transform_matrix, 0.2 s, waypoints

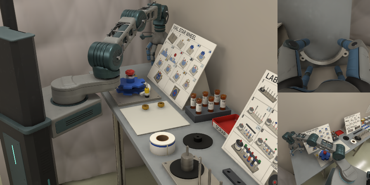R 717 54 45, -1 0 -100, 99 17 -1, 119, tips 0 -69 157, 69 0 158, 0 69 158, -69 0 158. Base. Camera -757 -1177 687, 66 63 -40, 68 -73 -4
matrix: -0.165 0.986 -0.009 0.717 0.986 0.165 0.004 0.054 0.005 -0.008 -1.000 0.045; gripper: 0.119; thumb: 0.000 -0.069 0.157; index: 0.069 0.000 0.158; middle: 0.000 0.069 0.158; ring: -0.069 0.000 0.158
base: 0.000 0.000 0.000

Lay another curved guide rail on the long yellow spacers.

matrix: -0.164 0.987 -0.001 0.720 0.987 0.164 -0.001 0.054 0.000 -0.001 -1.000 0.041; gripper: 0.120; thumb: 0.000 -0.070 0.157; ring: -0.069 0.000 0.157
